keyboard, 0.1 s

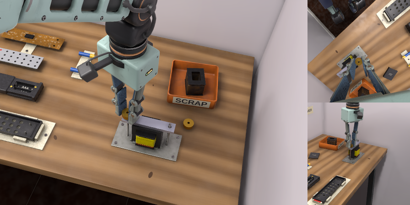R -20 625 459, -1 100 0, -78 0 63, 22. Camera 727, 4 79 61, 100 -6 0

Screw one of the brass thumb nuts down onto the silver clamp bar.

> d1 e12 x5
